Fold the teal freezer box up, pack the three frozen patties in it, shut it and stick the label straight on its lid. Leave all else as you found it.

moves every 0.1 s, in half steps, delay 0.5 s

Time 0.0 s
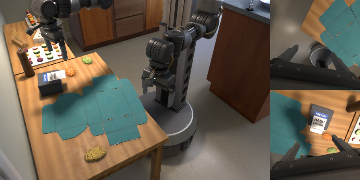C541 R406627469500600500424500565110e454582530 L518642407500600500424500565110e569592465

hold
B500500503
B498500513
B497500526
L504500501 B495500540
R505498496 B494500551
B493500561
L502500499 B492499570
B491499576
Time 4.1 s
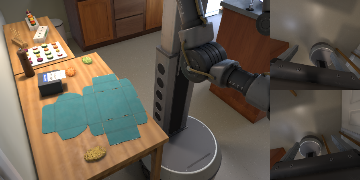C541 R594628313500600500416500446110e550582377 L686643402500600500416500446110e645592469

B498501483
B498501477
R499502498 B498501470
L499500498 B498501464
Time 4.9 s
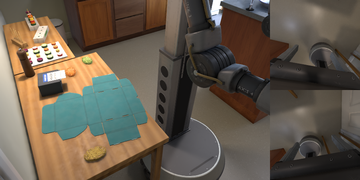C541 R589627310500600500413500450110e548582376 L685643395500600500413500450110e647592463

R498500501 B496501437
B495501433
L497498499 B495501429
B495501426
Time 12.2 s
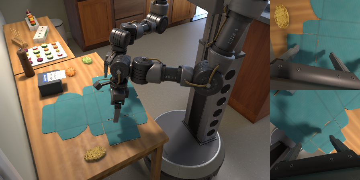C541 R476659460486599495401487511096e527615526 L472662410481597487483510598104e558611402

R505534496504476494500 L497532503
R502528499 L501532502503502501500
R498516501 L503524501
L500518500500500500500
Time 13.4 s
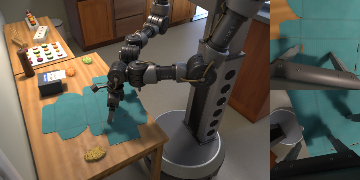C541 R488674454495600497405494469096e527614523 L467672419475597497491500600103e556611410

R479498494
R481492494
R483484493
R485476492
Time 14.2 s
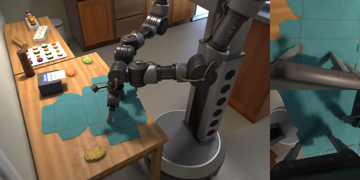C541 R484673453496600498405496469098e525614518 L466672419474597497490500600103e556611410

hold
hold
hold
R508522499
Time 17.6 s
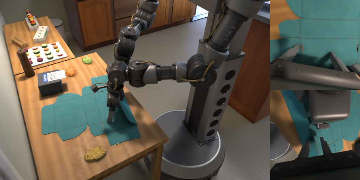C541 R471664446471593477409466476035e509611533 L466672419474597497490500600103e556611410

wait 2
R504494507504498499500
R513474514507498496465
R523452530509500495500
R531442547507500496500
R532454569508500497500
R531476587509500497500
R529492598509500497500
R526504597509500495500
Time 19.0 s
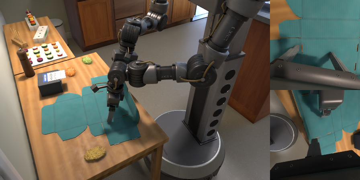C541 R479653462475595483408471473000e531615537 L466672419475597497490500600103e556611410

R496534501506500498500
hold
hold
hold
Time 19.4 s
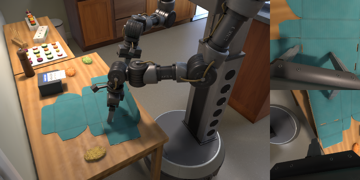C541 R484659477478597489407475471000e536614547 L466672419474597497490500600103e556611410

hold
hold
R496504499
R493504498
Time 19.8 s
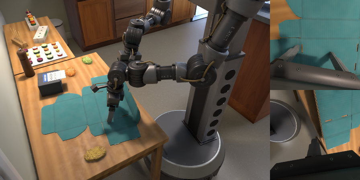C541 R484664478478597492407477470000e531614549 L466672419475597497490500600103e556611410

R493504498
hold
hold
R482502491
R467502484499498498510
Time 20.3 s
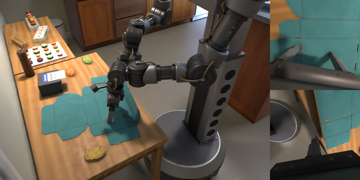C541 R484665478479597491407477471000e531614549 L466672419475597497490500600103e556611410

R460502482499498498507
R466502486499500498520
R473502488
R478502484497500499529
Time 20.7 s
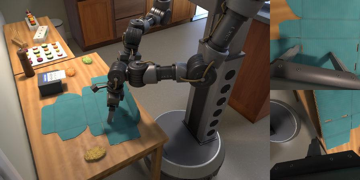C541 R483665477479597491407477470000e531614548 L466672419475597497490500600103e556611410

R482502477
R487500468497500499510
R493502460498500501500
R498502456
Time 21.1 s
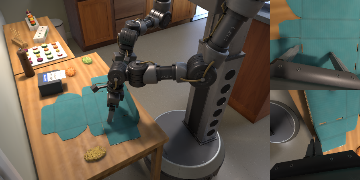C541 R477665474480597491407478470016e530615542 L466672419475597497490500600103e556611410

R504502454497500499500
R508502455497500499494
R512502456497500499500
R516502461497500499485
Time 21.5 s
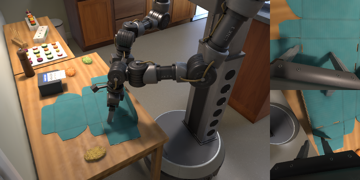C541 R475665469480597489407478471041e527615538 L466672419475597497490500600103e556611410

R518502466
R518502473497500499490
R517502482
R513502487497500499496
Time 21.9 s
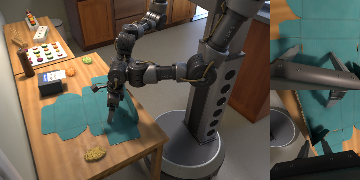C541 R477665461480597488407477471034e523614534 L466672419475597497490500600103e556611410

R511502494
R507502496499498498497
R505502496
hold
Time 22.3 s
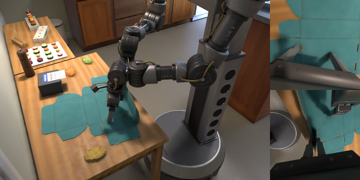C541 R481665455480597487407477471013e522614532 L466672419475597497490500600103e556611410

hold
hold
hold
R494500502500498500540
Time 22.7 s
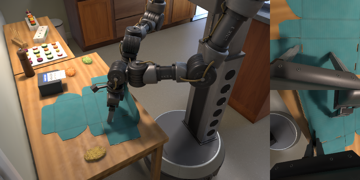C541 R482665455479597487407476472009e521614533 L466672419475597497491500600103e556611410

R482498510499498504540
R468490519499498509536
R465478522498500513500 L504526499493504498500
R472452518497500516500 L504514501491514503500
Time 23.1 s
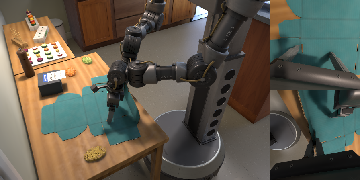C541 R482665455479597487407476472009e520614534 L466672419475597498491500600103e556611410

R484432508496502518500 L506496500486528509500
R488444489492512515500 L511470501481538513500
R487472475488524515500 L515442499479540513500
R485494467485532511500 L511422501481540513500
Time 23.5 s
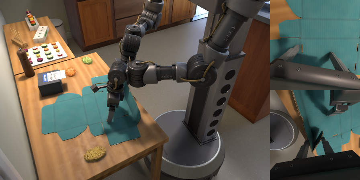C541 R478662458473595486409470471049e516613539 L466672419474597497491500600103e556611410

R483500468484532510500 L513424500482538510460
R483500468483532506500 L526434495484536508460
R483500468481532506500 L546448487484536508460
R485500467480532504500 L565472480485536505460
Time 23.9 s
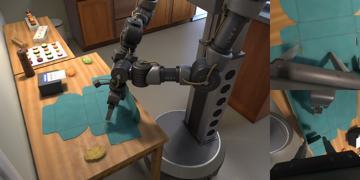C541 R475652457462591483411459480050e504609542 L468667419466594495511510599104e562612403

R485500467482532502500 L575490477484536501460
R485504467483532499500 L578500474483536499460
R483508470482530498540 L576502474484536497460
R484516472483530493540 L576502474485536492470
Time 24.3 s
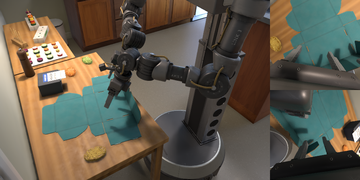C541 R471652451453586483412453505050e489602537 L472653419459591494534522591073e568612395

R487520475482530491540 L576504476484536491500
R489526480484530489540 L576508476485536488500
R488530483483530487532 L573516478487534486500
R490534489486530484500 L556538483488534483500
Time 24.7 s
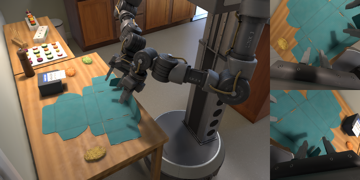C541 R468653444449584483416454529050e484600530 L487652414457590494555531577015e582613388

R494534494487530481500 L532556489488536483500
R494536496489530479500 L513560494489538480500
R494538496489532479500 L503548497490536482500
R494538496490532476500 L500526500494522487500
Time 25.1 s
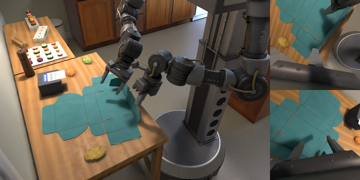C541 R465658440452586484421465551093e489603526 L502653409463593495575533558000e597614399

R495536497492534475500
R497530499493534473500
R497524499494530477500 L500500500500500500500
R498528501497520484500
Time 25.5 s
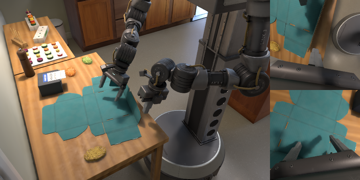C541 R464665439461591486430481569096e500608523 L506664408473596496590526535000e596614402

R500536500
R501530502
hold
hold
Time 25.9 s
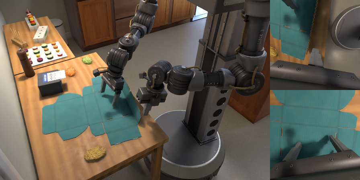C541 R463671438475596489445496583096e510610515 L506665408475597496592525531000e594614402

hold
L497502499
L491502497
L475502494
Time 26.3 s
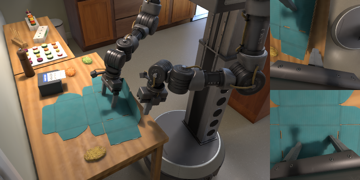C541 R463672438477596487448500585096e511610513 L507664408475597496592525531000e594614402

L463502491502500499510
L463502489502500499507
L470502493502500499520
L473500496502500499500
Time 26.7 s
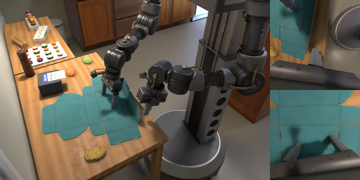C541 R463672438478597487448500585096e512610513 L507665408475597496592525531000e594614402

L474502505504500499529
L471502514
L469500521503500501519
L470500531503500501500
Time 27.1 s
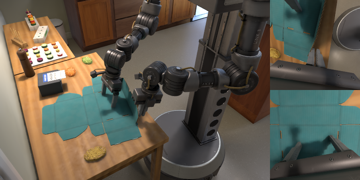C541 R463672438478597487448500585096e512610513 L501665407475597497592525531004e588615404

L476502536504500501500
L480502541
L484502541504500499493
L488502540
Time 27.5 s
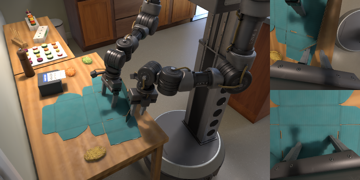C541 R463672438478597487448500585096e512610513 L496665409475597498592524532041e583615405

L492502539504500499482
L499502534
L501502529504500501491
L505502521
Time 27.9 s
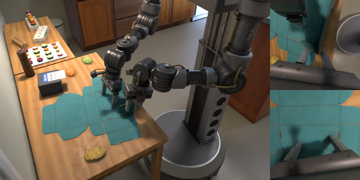C541 R463672438478597487448500585096e512610513 L492665417475597500592523533041e580615405

L504502513502500499495
L504502507
hold
hold
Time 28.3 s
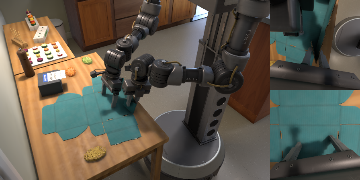C541 R463672438478597487448500585096e512610513 L492665424475597502592523533014e578615405

L501502504
hold
hold
hold
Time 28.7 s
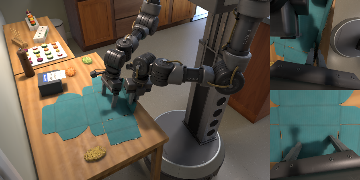C541 R463672438478597487448500585096e512610513 L493665425475597502591523534010e579615405

L495500491501502502540
L489496479499502504500
L483488463497502509500
L486478458496500514500
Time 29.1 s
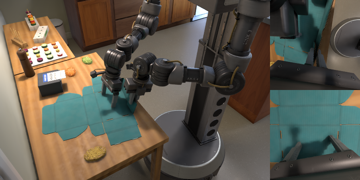C541 R463672438478597487448500585096e512610513 L493665425475597502591523534010e579615404

L489454468495500516500
R499526503 L491432480496498518500
R494518502506502498500 L490446482498490518500
R490508501506504498500 L487476475501478516500
R480492503505506496500 L484498465505472515500
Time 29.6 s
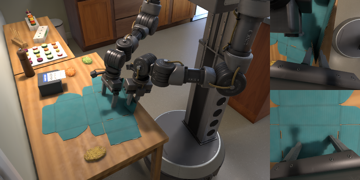C541 R463672438478597487448500585096e512610513 L491663421470595500590529532036e580614399

R472474505503508497500 L484502465508472516500
R470460512501508497500 L487500468508472516500
R474458522501506497500 L490498470508472516500
R475468534501506497500 L490500470509472514500
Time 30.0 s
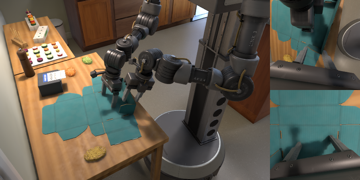C541 R463672438479597487448500585096e512610512 L490652417458591496584540535050e582612387

R476480542501506496500 L488500466511472513540
R478492548501506496500 L487502467510472511540
R481496549501504496500 L487500468512474511540
R484500552501504496500 L487500468514474510540
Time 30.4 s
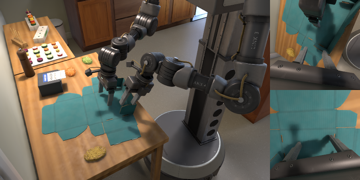C541 R459667439481598490452500588096e511610511 L487653410450586491571547553050e577605368

R484500552501506496500 L490500470515474508527
R486500551501506496500 L488502470515474506500
R483500550501506496500 L486504471516476503500
R483500550500506494500 L485508469517474501500
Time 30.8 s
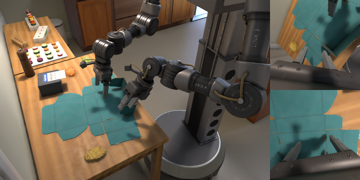C541 R454663447484598491455501590096e512610513 L485652404445582487555548568061e575601362

R483500550 L485508469518474498500
R484500552501504496500 L488512470518474496500
R484502552501506496500 L489516472519476494500
R483506550500506494500 L489518474518474492500
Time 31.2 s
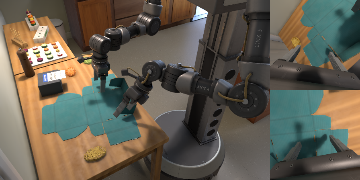C541 R451663457487599491459503591096e515612516 L482652398443581485540543581096e580604365

R484512547501506496500 L488522477520474489500
R488526540501506496500 L489524480519474487500
R491536530501506496500 L492528482520474485500
R496538518500504494500 L492528484520472483500
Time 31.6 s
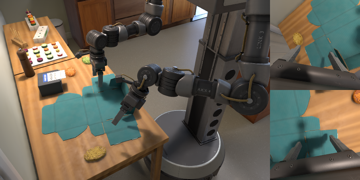C541 R447663467490599491462504592096e516612517 L480655392447584486526532591096e582608376

R496530508501504496500 L494530487519472481500
R498524501 L492532490518472479500
R500520500500502500500 L493532492518472477500
R500514500 L494532494517472475500
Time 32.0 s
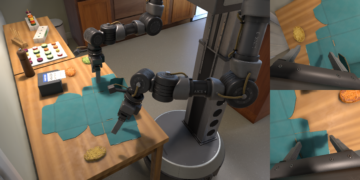C541 R445667476493599492466505594096e516612518 L478659388456589489511517598096e578613390

L494530496517472475500
L495528497516470473500
L495522497515472476500
L497518499509482482500
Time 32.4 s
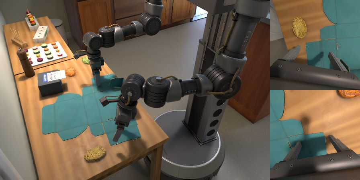C541 R444672478495600492468506595096e515612518 L476665385469595494494504600096e567613399

L499516498504492492500
L500512500
hold
hold
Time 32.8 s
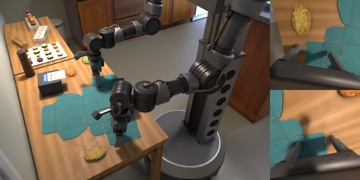C541 R444673478495600493468505595096e515612518 L476671384486599502474495596096e555610402

R506506485 L494508515
R510506473 L486506528
R513506468 L486506532
R509504476 L490504527
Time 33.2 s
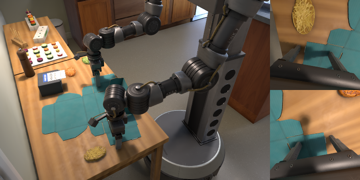C541 R444673478495600493468505595096e515612518 L475673384492600503468494595096e553609402

R506500485 L494500515
R504494488 L496494514
R506484487 L494484515
R506474485 L495474516
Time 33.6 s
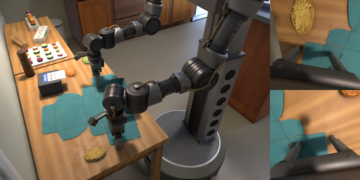C541 R445673475495600493468505595097e514612518 L474673387492600502468495595096e552609402

R508466480 L494466519
R508466478 L492466522
R506476481 L492478520
L494492515
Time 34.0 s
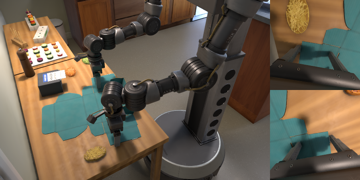C541 R445672474495600494469504595098e515612517 L474672388493600502468496595097e553610403

hold
hold
R497530505 L502532493
R494554519 L506556479
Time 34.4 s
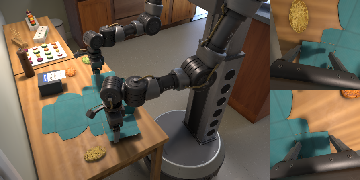C541 R446666473495600494468504595098e515612516 L473666389492600502468496595097e552609405

R497552509 L503552491
R501522491497502499500 L496522508503502501500
R505496484 L494502515
R504486486498500501500
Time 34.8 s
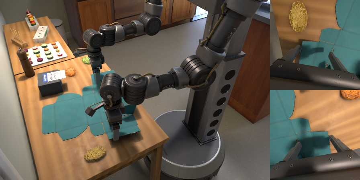C541 R446665473495600494468504595098e515612517 L473665389492600502468496595097e552609404

R506472481496500506500 L497502509
R508462474495500510500
R511458465493500517500
R513460458490500520500
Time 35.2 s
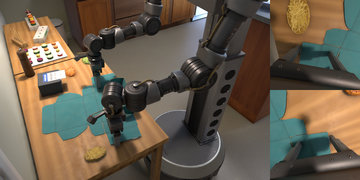C541 R445673474495600493469505595097e515612517 L474673387492600503469495595097e552609402

R517468450489500523500
R518480447489500523475
R516494454488500521500
R511504469487500519460
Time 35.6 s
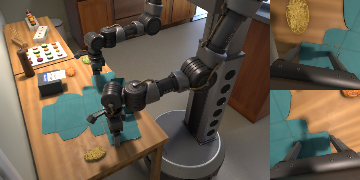C541 R446667473491599493470504595098e516612520 L474673387493600502468495595097e552609402

R507512483493500511460
R505518490498498501469
R506522485501498496500
R508524478502500493500
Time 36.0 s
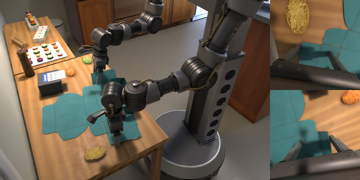C541 R448661465475596490469502595096e516613527 L474673387492600503469495595097e552609402

R508528478502500493500
R505528484502500493500
R502530489500500494500
R502532493501500496500
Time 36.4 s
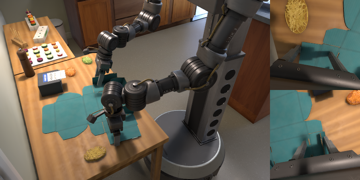C541 R449663462469594487469503595050e516613529 L474673388492600503469495595096e552609403

R501528497 L498496507
R500520500 L497486509
R499512503 L494472515500500506500
R499512503499500498500 L492462522498500511500
